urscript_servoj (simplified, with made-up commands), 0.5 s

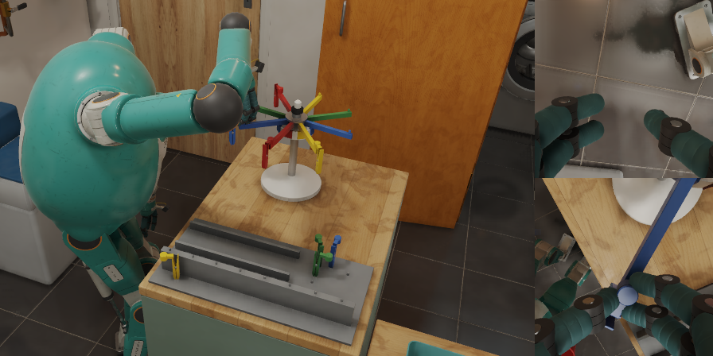R joints 116 73 -68 125 -63 95 -47, 339 -160 1131, 7 0 -100, 60 -80 4, 2, tips 0 -11 145, 12 12 147, -12 5 145. L joints 17 39 -89 57 -148 18 -48, 67 331 372, -7 -6 -100, -36 -93 8, 30, tips 0 24 146, 12 -23 147, -12 -23 147. Torso joints 470. Base. Camera 132 -1375 1829, 19 79 -58, 98 -20 5
right: servoj([2.0209, 1.2780, -1.1830, 2.1768, -1.0932, 1.6572, -0.8221])
right: rq_move(250)
right: set_thumb([0.000, -0.011, 0.145])
right: set_index([0.012, 0.012, 0.147])
right: set_middle([-0.012, 0.005, 0.145])
left: servoj([0.3000, 0.6726, -1.5564, 0.9963, -2.5752, 0.3065, -0.8323])
left: rq_move(195)
left: set_thumb([0.000, 0.024, 0.146])
left: set_index([0.012, -0.023, 0.147])
left: set_middle([-0.012, -0.023, 0.147])
set_torso([0.470])
set_base([0.000, 0.000, 0.0000])

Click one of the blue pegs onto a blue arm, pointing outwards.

right: servoj([2.0198, 1.2777, -1.1833, 2.1759, -1.0939, 1.6568, -0.8236])
right: rq_move(217)
right: set_thumb([0.000, -0.021, 0.145])
right: set_index([0.012, 0.021, 0.146])
right: set_middle([-0.012, 0.018, 0.146])
left: servoj([0.2996, 0.6715, -1.5575, 0.9946, -2.5740, 0.3063, -0.8327])
left: rq_move(193)
